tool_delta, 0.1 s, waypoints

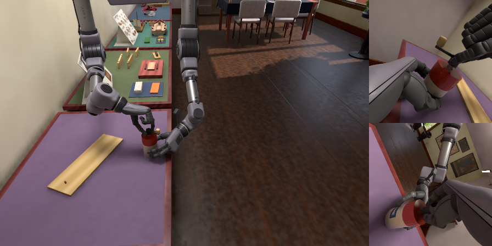R -151 573 762, 34 88 -33, 89 -19 41, 8, tips 14 30 124, 22 62 125, 5 43 65, -11 40 58, -27 37 54. L -145 666 765, -93 38 -5, -5 0 100, 59, tips 15 -10 124, 24 -84 125, 5 -84 126, -12 -43 56, -28 -40 51. Base. Camera 706, 0 58 82, 100 1 0

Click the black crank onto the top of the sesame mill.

R500500499500500500501t500500500i500501500m500500500r500501500l500500500 L500500500500500500501t501500500i500499500m500499500r500500500l500501501 B500499500
